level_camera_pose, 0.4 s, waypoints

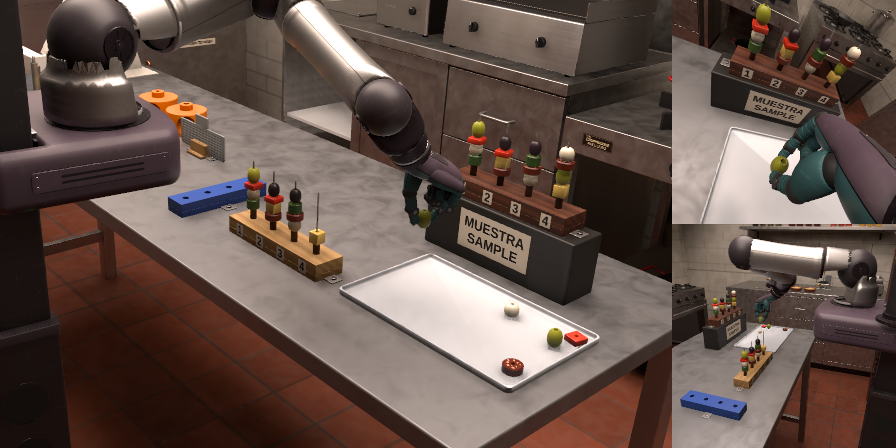R 161 517 1203, -8 98 19, 91 0 40, 7, tips 16 32 124, 15 64 125, 6 45 62, -10 43 56, -22 42 51. Base. Camera 657, 2 41 91, 100 -5 0
R540629551492598519591500540007t500500500i500500500m500500500r500500500l500500500 B500500500

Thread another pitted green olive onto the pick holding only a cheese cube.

R514623563487598516578500562000t501508498i501492498
